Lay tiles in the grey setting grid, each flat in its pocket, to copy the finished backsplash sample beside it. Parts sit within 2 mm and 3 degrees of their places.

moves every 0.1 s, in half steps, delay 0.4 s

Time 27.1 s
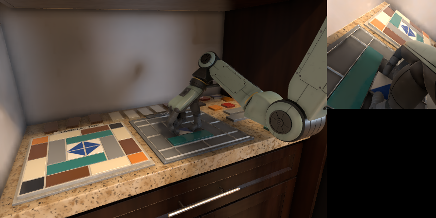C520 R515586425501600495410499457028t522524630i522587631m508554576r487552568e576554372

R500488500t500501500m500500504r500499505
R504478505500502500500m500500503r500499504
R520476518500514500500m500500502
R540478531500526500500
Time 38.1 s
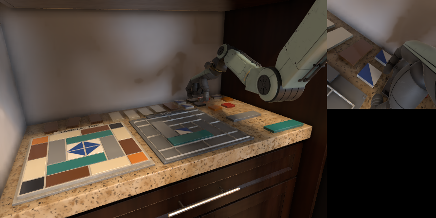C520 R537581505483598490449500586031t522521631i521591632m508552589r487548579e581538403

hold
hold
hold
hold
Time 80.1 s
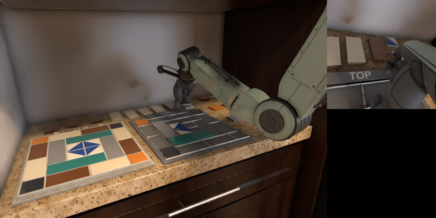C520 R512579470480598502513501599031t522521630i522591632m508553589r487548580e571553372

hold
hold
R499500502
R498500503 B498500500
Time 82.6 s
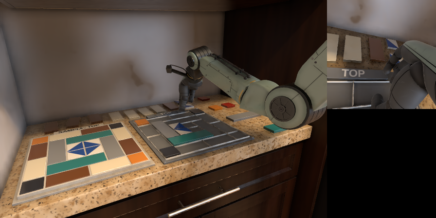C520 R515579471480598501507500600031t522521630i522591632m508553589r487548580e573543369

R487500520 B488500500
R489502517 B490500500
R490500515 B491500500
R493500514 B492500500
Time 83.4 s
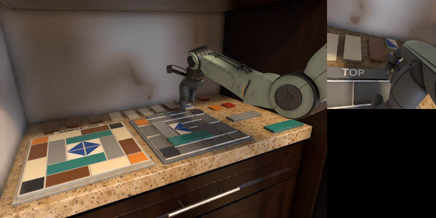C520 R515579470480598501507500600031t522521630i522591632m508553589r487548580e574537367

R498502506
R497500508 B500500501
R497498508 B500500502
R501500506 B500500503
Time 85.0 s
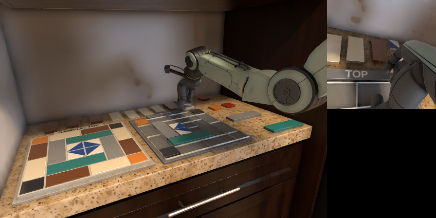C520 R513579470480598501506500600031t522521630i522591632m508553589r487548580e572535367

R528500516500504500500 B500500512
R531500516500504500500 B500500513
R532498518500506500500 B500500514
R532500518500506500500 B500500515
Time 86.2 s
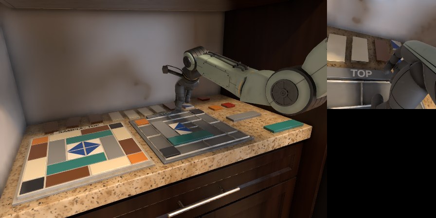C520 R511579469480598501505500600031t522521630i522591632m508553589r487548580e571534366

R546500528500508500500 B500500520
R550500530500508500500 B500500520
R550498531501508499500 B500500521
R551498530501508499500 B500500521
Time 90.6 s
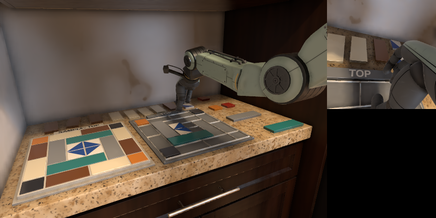C520 R512579470480598501505500600031t522521630i522591632m508553589r487548580e565527362

R546500526502508498500 B500500516
R544500523500506500500 B500500516
R541500523500506500500 B500500515
R539500522500506500500 B500500515
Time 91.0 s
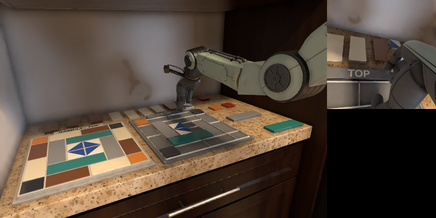C520 R512579470480598501506500600031t522521630i522591632m508553589r487548580e565526362

R539500522500506500500 B500500514
R537500522500506500500 B500500513
R535498521500506500500 B500500512
R535498519500506500500 B500500512
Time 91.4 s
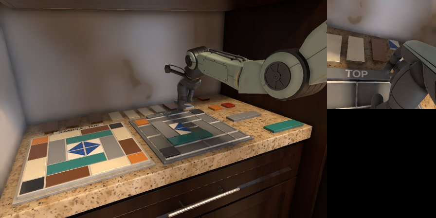C520 R513579471480598501506500600031t522521630i522591632m508553589r487548580e565525362

R533498517500506500500 B500500511
R529500515500506500500 B500500510
R528500515 B500500510
R526500515500504498500 B500500509
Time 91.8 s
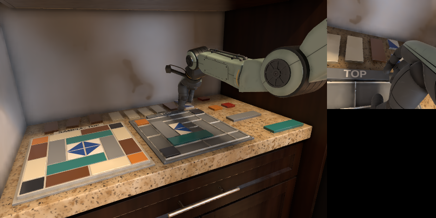C520 R514579471480598501507500600031t522521630i522591632m508553589r487548580e565523363

R523500513 B500500508
R523500511502504500500 B500500507
R523500511 B500500506
R519500509500504500500 B500500505
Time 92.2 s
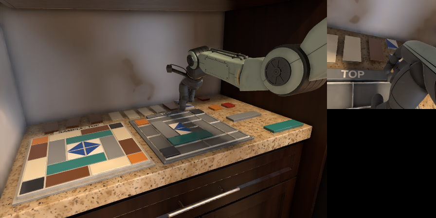C520 R515579472480598501507501600031t522521630i522591632m508553589r487548580e565522363

R515498508 B500500505
R513500508500502500500 B500500504
R511500506500502500500 B500500503
R509500506 B500500502
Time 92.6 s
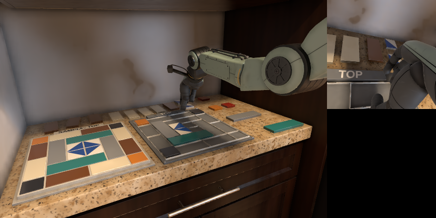C520 R516579472480598502508500600031t522521630i522591632m508553589r487548580e566522363

R509498506 B500500502
R504498501
R489500492
R482500487500498500500 B501500500
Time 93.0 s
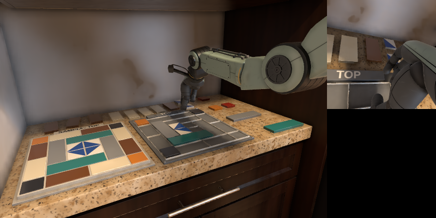C520 R517579473480598502508500600031t522521630i522591632m508553589r487548580e566522363

B502500500
R500500498 B503500499
R506502501 B503500499
R510500502 B504500500
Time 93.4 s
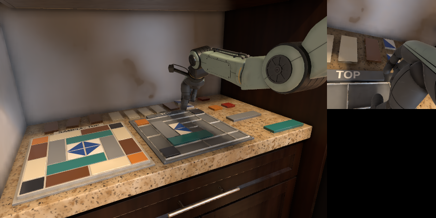C520 R515579472480598501508500600031t522521630i522591632m508553589r487548580e565522362

R510500500 B504500500
R510500500 B505500500
R512500500 B506500500
R514498502 B507500500
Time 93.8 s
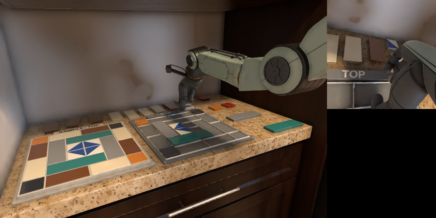C520 R514579471480598501507500600031t522521630i522591632m508553589r487548580e565523362

R514500502 B507500500
R514500502 B508500500
R518500501 B509500500
R518498501 B509500500
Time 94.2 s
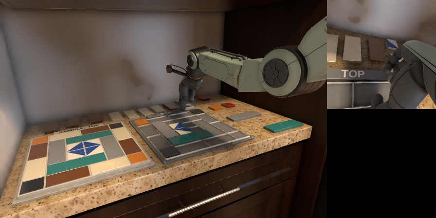C520 R515579471480598501507500600031t522521630i522591632m508553589r487548580e564524361

R520500501 B510500500
R522500502 B511500500
R522500502 B511500500
R522500504 B511500500
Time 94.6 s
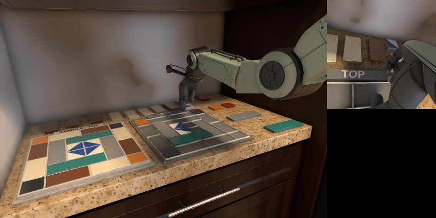C520 R515579471480598501507500600031t522521630i522591632m508553589r487548580e562525361

R524500504 B512500500
R526498502 B513500500
R524500502 B513500500
R526500502 B514500500
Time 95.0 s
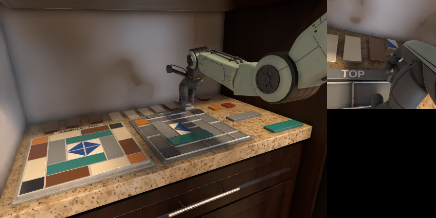C520 R515579471480598501507500600031t522521630i522591632m508553589r487548580e559527360

R528500503 B514500500
R528500503 B514500500
R528500503 B515500500
R532498503 B515500500
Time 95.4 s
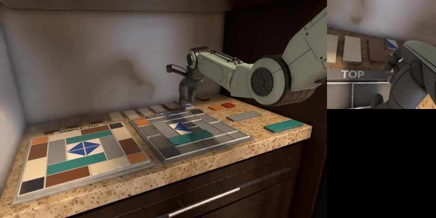C520 R514579471480598501507500600031t522521630i522591632m508553589r487548580e556528359

R530500503 B515500500
R530500503 B516500501
R532500503 B517500501
R532500503 B516500500
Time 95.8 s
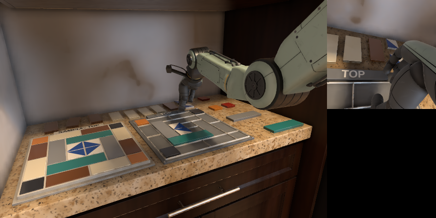C520 R515579471480598501507500600031t522521630i522591632m508553589r487548580e553529358

R532500501 B516500500
R534500504 B517500500
R534500504 B517500500
R532500503 B517500500
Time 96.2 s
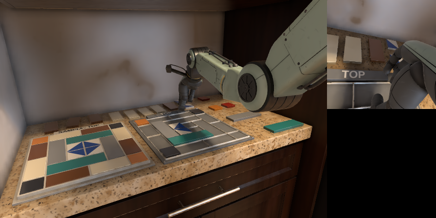C520 R514579471480598501507500600031t522521630i522591632m508553589r487548580e549530357

R534500504 B517500500
R534498504 B517500500
R534498504 B517500500
R534500504 B517500500
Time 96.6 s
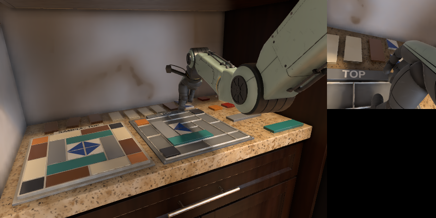C520 R514579471480598501507500600031t522521630i522591632m508553589r487548580e545531356

R534500504 B517500500
R534500504 B517500500
R532500503 B517500500
R532500503 B516500500
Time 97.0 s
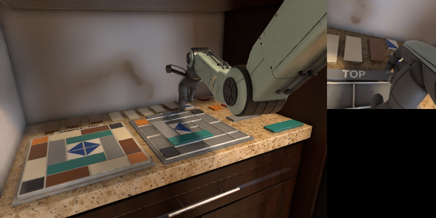C520 R514579471480598501507500600031t522521630i522591632m508553589r487548580e541531355

R532500503 B516500500
R532498503 B516500500
R532498503 B516500500
R530500503 B516500500
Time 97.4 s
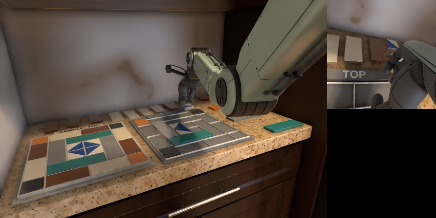C520 R514579471480598501507500600031t522521630i522591632m508553589r487548580e537532355

R530500503 B516500500
R530498503 B515500500
R530498503 B514500500
R530500503 B514500500
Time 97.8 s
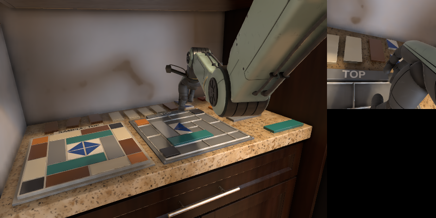C520 R514579471480598501507500600031t522521630i522591632m508553589r487548580e533531354

R528500503 B514500500
R526500502 B514500500
R524500502 B513500500
R524500502 B513500500
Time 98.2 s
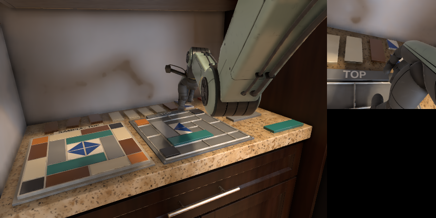C520 R514579471480598501507500600031t522521630i522591632m508553589r487548580e530531354

R526500502 B512500501
R524498502 B511500500
R522498502 B511500500
R520500501 B511500500
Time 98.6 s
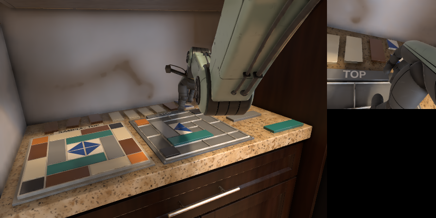C520 R514579471480598501507500600031t522521630i522591632m508553589r487548580e526530354

R518500501 B510500500
R518500503 B509500500
R518500503 B508500500
R516500501 B508500500
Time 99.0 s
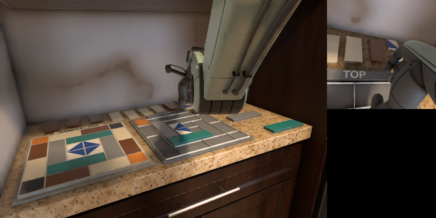C520 R514579471480598501507500600031t522521630i522591632m508553589r487548580e523530354

R514500500 B507500500
R512498500 B506500500
R510498502 B506500500
R510500502 B506500500
